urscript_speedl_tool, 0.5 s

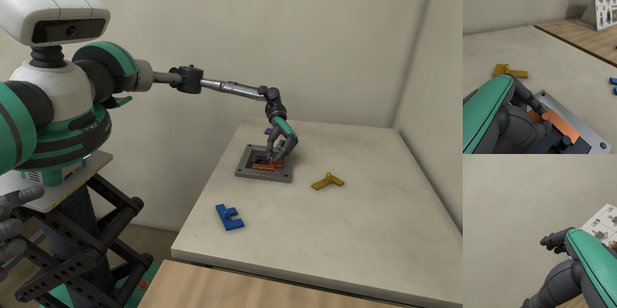R -208 179 230, 87 -16 47, 38 -40 -83, 96, tips 15 -12 123, 21 106 124, 4 106 125, -13 107 122, -28 104 102. L 128 433 777, -44 71 -55, -76 4 65, 3, tips 16 -33 124, 16 -56 126, 7 -45 63, -10 -43 57, -21 -39 53. Base. Camera 475, 0 48 88, 100 0 0

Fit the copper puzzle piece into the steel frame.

speedl(in_tool([0.000, 0.000, 0.000, 0.00, 0.00, 0.00]), a=5) # right
rq_move(0) # right
set_thumb([0.000, 0.000, 0.000]) # right
set_index([0.000, 0.000, 0.000]) # right
set_middle([0.000, 0.000, 0.000]) # right
set_ring([0.000, 0.000, 0.000]) # right
set_little([0.000, 0.000, 0.000]) # right
speedl(in_tool([-0.004, -0.003, 0.006, -0.01, 0.00, 0.01]), a=5) # left
rq_move(254) # left
set_thumb([0.000, 0.000, 0.000]) # left
set_index([0.000, 0.000, 0.000]) # left
set_middle([0.000, 0.000, 0.000]) # left
set_ring([0.000, 0.000, 0.000]) # left
set_little([0.000, 0.000, 0.000]) # left
set_base([0.000, 0.000, 0.000])
